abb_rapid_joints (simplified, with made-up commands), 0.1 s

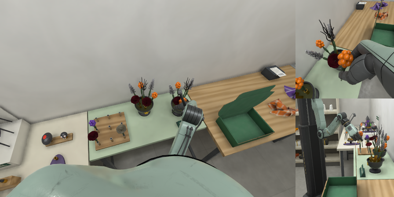R joints -7 2 127 5 -90 59, 565 133 263, 15 61 -77, 81 -52 -25, 0, tips 20 42 149, 22 69 150, 8 53 78, -14 51 69. Torso joints 744. Base. Head 33 53. Camera 92 40 936, 50 33 -80, 55 -84 0
MoveAbsJ [-7.5,2.3,127.2,5.5,-90.3,58.9], v10, fine, tool0;
g_MoveTo 0.0;
Set_thumb [19.7,42.4,148.6];
Set_index [21.9,69.0,149.9];
Set_middle [8.4,53.3,78.3];
Set_ring [-13.5,50.8,69.4];
Set_torso [744.2];
Set_base [0.0,0.0,0.0];
Set_head [33.1,53.0];

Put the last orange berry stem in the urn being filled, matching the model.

MoveAbsJ [-3.8,6.2,119.8,6.4,-86.3,56.4], v400, fine, tool0;
Set_thumb [20.7,48.5,146.7];
Set_index [22.6,63.6,148.5];
Set_middle [8.4,52.8,78.5];
Set_ring [-13.5,50.4,69.6];
Set_base [0.3,0.0,0.0];
